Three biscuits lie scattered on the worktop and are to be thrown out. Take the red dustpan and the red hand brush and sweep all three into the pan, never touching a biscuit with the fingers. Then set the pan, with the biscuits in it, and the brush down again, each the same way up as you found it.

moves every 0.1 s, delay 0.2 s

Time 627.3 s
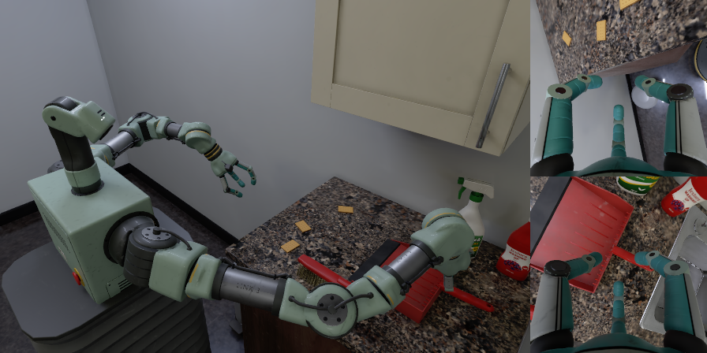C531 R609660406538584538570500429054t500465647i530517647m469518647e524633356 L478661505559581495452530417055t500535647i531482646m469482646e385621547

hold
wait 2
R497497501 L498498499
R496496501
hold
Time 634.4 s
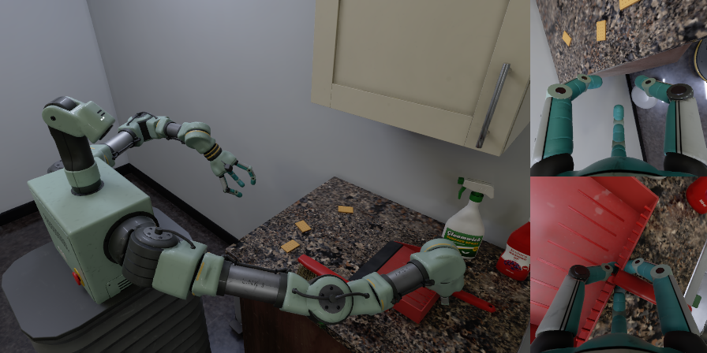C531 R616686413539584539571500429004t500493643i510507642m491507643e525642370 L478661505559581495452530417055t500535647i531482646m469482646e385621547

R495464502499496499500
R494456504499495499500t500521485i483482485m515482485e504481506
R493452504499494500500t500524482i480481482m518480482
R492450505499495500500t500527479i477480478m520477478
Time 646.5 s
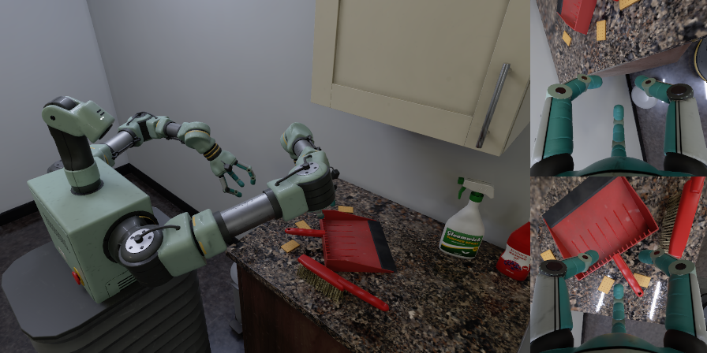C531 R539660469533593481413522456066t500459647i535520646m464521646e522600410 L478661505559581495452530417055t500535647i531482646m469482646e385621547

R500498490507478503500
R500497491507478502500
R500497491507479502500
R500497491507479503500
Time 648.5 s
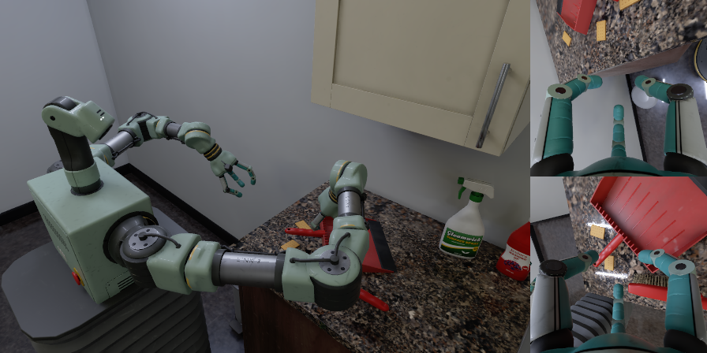C531 R542658454490588546515547413066t500459647i535520646m464521646e526616360 L478661505559581495452530417055t500535647i531482646m469482646e385621547

R502497486507478503500 L538499473500499500500
R502497485507478503500 L544499468
R502497484507478503500 L547498465e553501473
R502496482507478502500 L547498465500499499500e552503469
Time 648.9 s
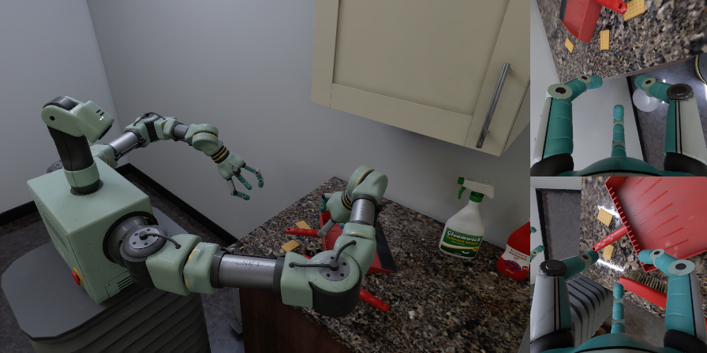C531 R543657449474584548536555424066t500459647i535520646m464521646e525617358 L486661500558581495452529417055t500535647i531482646m469482646e395621543

R501496481507478502500 L546498465
R502495476506478502500 L546499466500499499500
R503494470506478503500 L546498466
R503494471505482502500 L537498472500499500500
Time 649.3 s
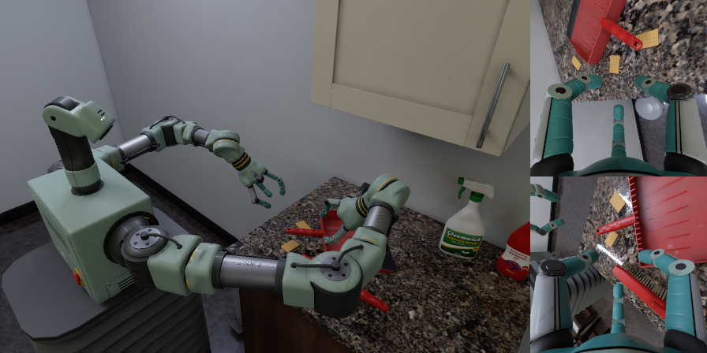C531 R544656443459578546552562441066t500459647i535520646m464521646e526617359 L504661487558581496453529417055t500535647i531482646m469482646e414621533

R501496482 L521498483
R499497493501496500500
hold
hold
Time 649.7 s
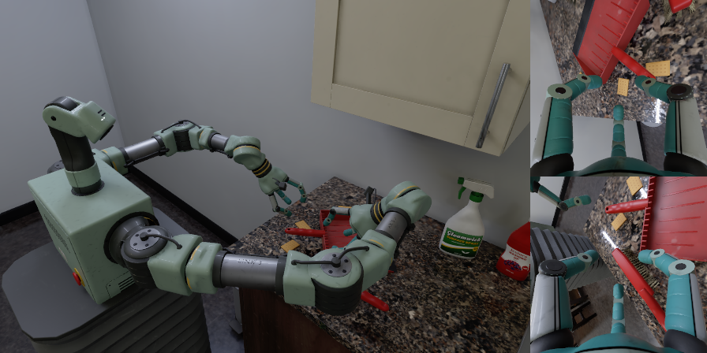C531 R545655433447574541561567459066t500459647i535520646m464521646e526616360 L519661477558581496454529416055t500535647i531482646m469482646e427619521

hold
hold
hold
R498500500
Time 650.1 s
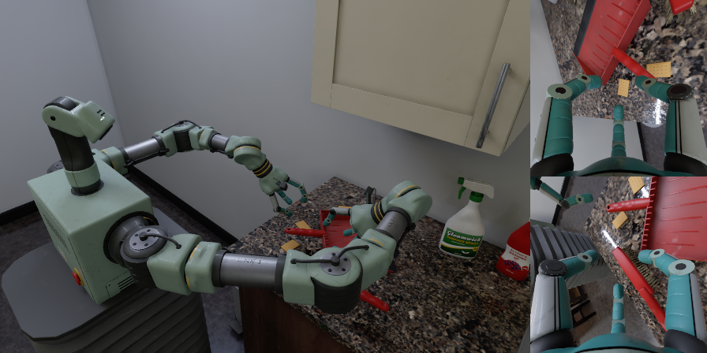C531 R545655433447574540562567459066t500459647i535520646m464521646e526616360 L519661478558581496454529416055t500535647i531482646m469482646e427619521

hold
L498498500
hold
hold
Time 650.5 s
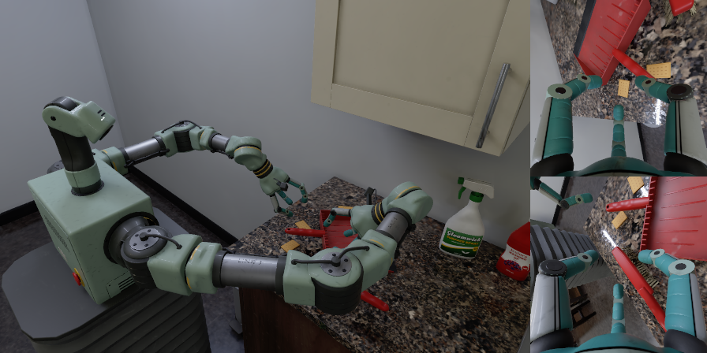C531 R545655433447574540562567459066t500459647i535520646m464521646e526616360 L519661477558581496454529416055t500535647i531482646m469482646e427619521

hold
R501496479499504500500 L515500488
R502495461498508499500 L531503478500499499500
R500505457496512498500 L538515474
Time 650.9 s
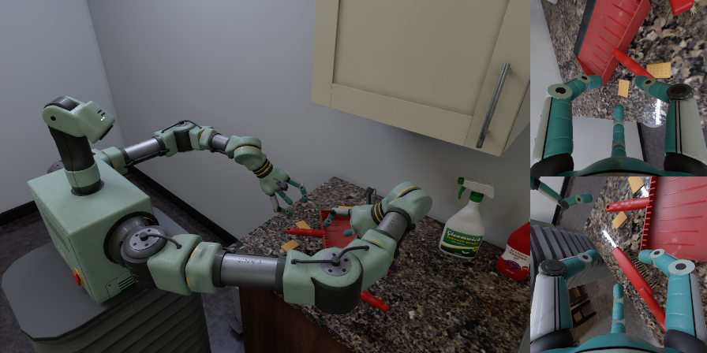C531 R545655432447574541561567458066t500459647i535520646m464521646e525616359 L520661477558581496454529416055t500535647i531482646m469482646e428619520

R495518469496514498500 L534526480
R491528488496511499500 L524531490e516526474
R489528502 L515528498e511525481
R491518507 L507518501
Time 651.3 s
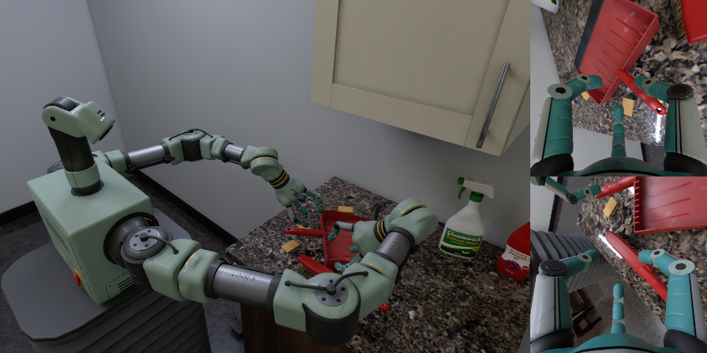C531 R546659420454577545556564447066t500459647i535520646m464521646e521618347 L532668469558581497455530416055t500535647i531482646m469482646e436622510

hold
hold
R498499498 L498498498500500500500
hold
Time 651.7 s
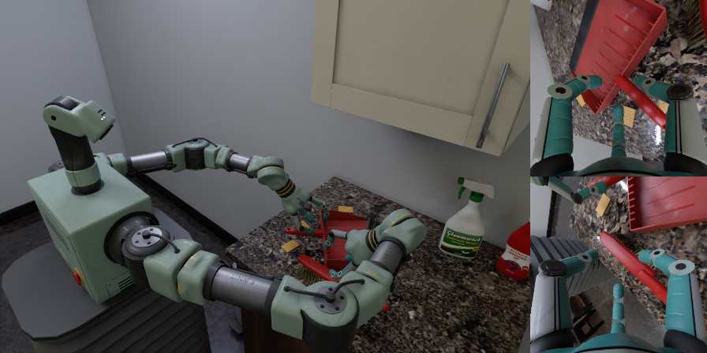C531 R544665422456578545554563444066t500459647i535520646m464521646e520620344 L536674470559581497455530416055t500535647i531482646m469482646e439628506

hold
hold
hold
R498498502
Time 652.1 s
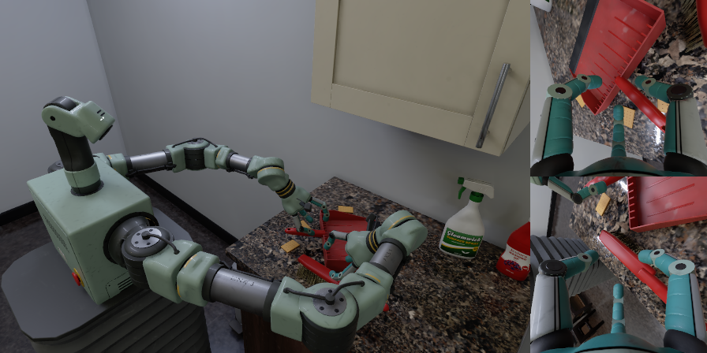C531 R544665421456578545554563445066t500459647i535520646m464521646e520620344 L536674469559581497455529416055t500535647i531482646m469482646e439628505

R497497502 L497498502
hold
hold
hold
